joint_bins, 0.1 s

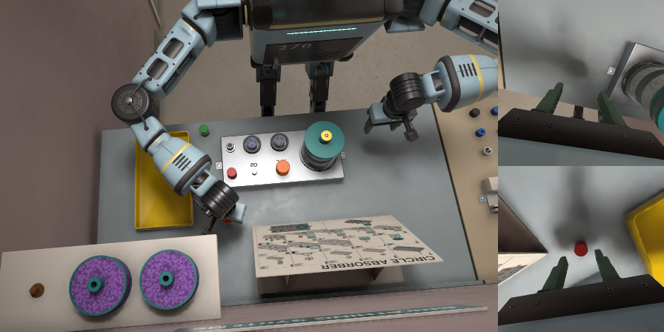R joints 101 46 -90 90 84 -83 64, 534 -280 58, 0 0 -100, -33 -94 0, 51. L joints 123 48 -105 137 -88 80 -90, 328 181 131, 0 0 -100, 4 -100 0, 65. Torso joints 456. Base. Camera 736 -205 1133, -31 0 -95, 7 100 -2

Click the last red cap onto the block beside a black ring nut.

127 128 128 127 128 130 127 125 128 128 128 128 128 128 128 152 128 128 128 128
